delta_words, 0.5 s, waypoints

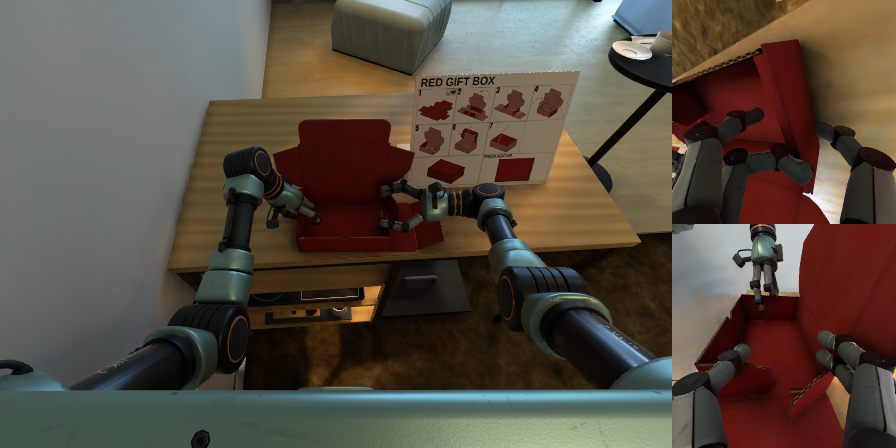R 127 633 458, -97 23 11, 9 -12 99, 74, tips 0 -47 145, 12 44 147, -12 44 146. L -77 659 444, 40 91 10, -88 35 32, 33, tips 0 42 141, 12 -30 146, -12 14 97. Base. Head 0 57. Camera 1532, 0 84 54, 100 0 0

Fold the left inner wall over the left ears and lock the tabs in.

R right 1 down 6 near 3 tipnear 1 open 2t500499500i500500500m500501500 L right 1 down 25 near 1 tipaway 0 close 15t500500500i500500500m500513494 B500500499
